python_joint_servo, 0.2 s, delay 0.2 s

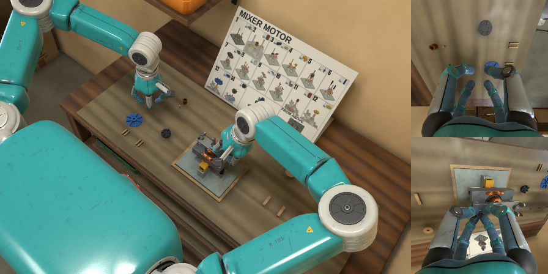R joints 105 55 -92 111 111 -61 23, 415 -99 154, 0 26 -97, 66 72 20, 8, tips 0 -11 122, 13 0 122, 0 10 123, -9 0 123. L joints 96 60 -88 112 -80 78 -66, 424 200 120, 1 3 -100, -72 -70 -3, 29, tips 0 21 123, 21 0 123, 0 -21 124, -21 0 123. Torso joints 438. Base. Camera -55 -352 1034, 45 31 -84, 64 -77 6
right.servo_j([1.824, 0.956, -1.601, 1.936, 1.942, -1.069, 0.405])
right.gripper.move(0.008)
right.move_thumb(0.000, -0.011, 0.122)
right.move_index(0.013, 0.000, 0.122)
right.move_middle(0.000, 0.010, 0.123)
right.move_ring(-0.009, 0.000, 0.123)
left.servo_j([1.678, 1.044, -1.536, 1.960, -1.398, 1.369, -1.144])
left.gripper.move(0.029)
left.move_thumb(0.000, 0.021, 0.123)
left.move_index(0.021, 0.000, 0.123)
left.move_middle(0.000, -0.021, 0.124)
left.move_ring(-0.021, 0.000, 0.123)
torso.move(0.438)
base.move(0.000, 0.000, 0.000)

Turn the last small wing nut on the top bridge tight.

right.servo_j([1.926, 0.947, -1.730, 1.931, 2.029, -0.992, 1.298])
right.gripper.move(0.000)
right.move_thumb(0.000, 0.002, 0.114)
right.move_index(-0.004, 0.000, 0.112)
right.move_middle(0.000, -0.013, 0.109)
right.move_ring(0.013, 0.000, 0.109)
left.servo_j([1.680, 1.046, -1.535, 1.960, -1.396, 1.371, -1.145])
left.move_index(0.021, 0.000, 0.124)
left.move_middle(0.000, -0.021, 0.123)
torso.move(0.437)
